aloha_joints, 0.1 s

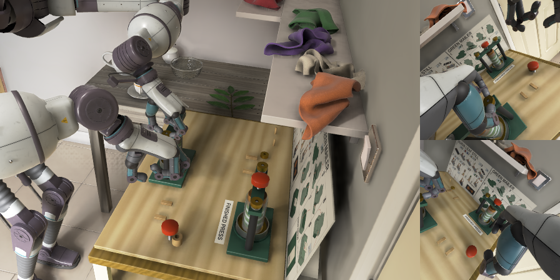R joints 104 70 -77 119 69 -60 32, 687 -276 231, 2 1 -100, 93 37 2, 29, tips 24 24 134, 25 92 135, 8 54 93. L joints 115 33 -96 124 48 -81 85, 626 -35 186, 1 1 -100, -98 19 -1, 11, tips 27 -37 133, 26 -79 135, 9 -56 78. Torso joints 454. Base. Camera 936 -907 841, -16 80 -58, 97 24 6
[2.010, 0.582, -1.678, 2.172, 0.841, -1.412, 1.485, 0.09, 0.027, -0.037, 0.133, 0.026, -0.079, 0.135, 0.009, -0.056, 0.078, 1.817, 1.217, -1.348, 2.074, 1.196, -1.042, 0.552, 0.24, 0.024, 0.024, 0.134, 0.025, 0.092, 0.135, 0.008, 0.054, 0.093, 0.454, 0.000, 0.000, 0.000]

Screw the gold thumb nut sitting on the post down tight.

[2.014, 0.597, -1.686, 2.178, 0.832, -1.363, 1.445, 0.00, 0.026, -0.053, 0.126, 0.029, -0.062, 0.127, 0.009, -0.056, 0.078, 1.817, 1.217, -1.348, 2.074, 1.196, -1.042, 0.551, 0.24, 0.024, 0.024, 0.134, 0.025, 0.092, 0.135, 0.008, 0.054, 0.093, 0.454, 0.000, 0.000, 0.000]
